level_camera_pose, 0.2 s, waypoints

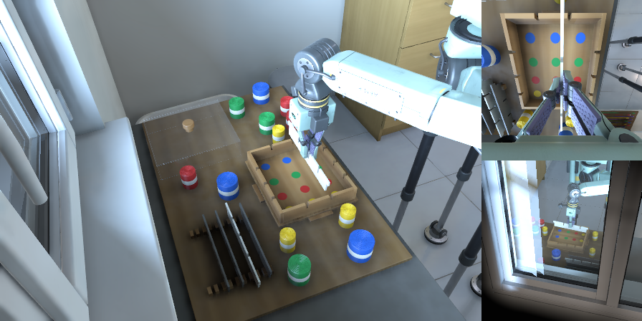R 111 660 689, -3 100 5, 94 1 33, 3. Base. Camera 781, -5 70 71, 100 7 0
R528665422497600505594501533003 B500500500

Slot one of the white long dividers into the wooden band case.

R530668425498600506595500533000
